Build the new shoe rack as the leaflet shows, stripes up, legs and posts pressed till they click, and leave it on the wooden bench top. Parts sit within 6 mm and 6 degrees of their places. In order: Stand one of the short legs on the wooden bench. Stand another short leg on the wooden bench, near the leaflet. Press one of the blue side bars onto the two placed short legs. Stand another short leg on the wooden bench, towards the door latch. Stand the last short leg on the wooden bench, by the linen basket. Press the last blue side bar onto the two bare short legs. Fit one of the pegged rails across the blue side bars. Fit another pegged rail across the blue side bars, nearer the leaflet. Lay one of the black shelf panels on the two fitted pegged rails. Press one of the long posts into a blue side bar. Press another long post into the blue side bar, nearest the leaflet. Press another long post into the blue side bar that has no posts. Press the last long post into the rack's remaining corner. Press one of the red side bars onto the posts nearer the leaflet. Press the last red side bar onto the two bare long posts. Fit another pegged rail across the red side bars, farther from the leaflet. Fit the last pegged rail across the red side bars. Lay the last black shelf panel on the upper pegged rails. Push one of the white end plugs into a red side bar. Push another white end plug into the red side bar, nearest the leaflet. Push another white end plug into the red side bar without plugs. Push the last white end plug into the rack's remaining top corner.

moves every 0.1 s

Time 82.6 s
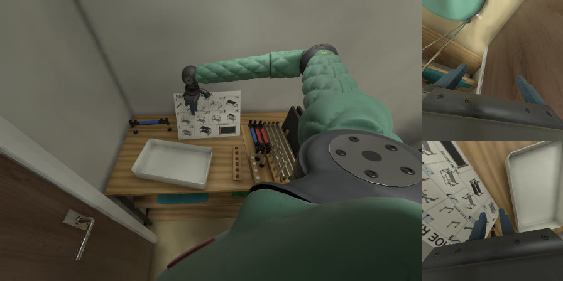C550 R480653425499600500476500403028e596567395 L426742205475587542410495456110e449622079 E462550

R545515476500496500500
R545516476500496500500
R545516476499497499500
R545515477499496499500
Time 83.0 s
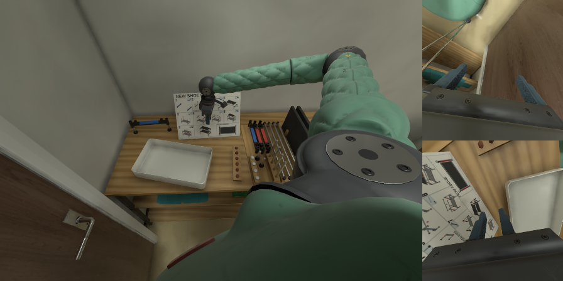C550 R500660416500600500482500402028e613566387 L425743205475587542410495456110e448622079 E462550

R546516476500496500500
R544515477500496500500
R544515477500496500500
R545515476500496500500
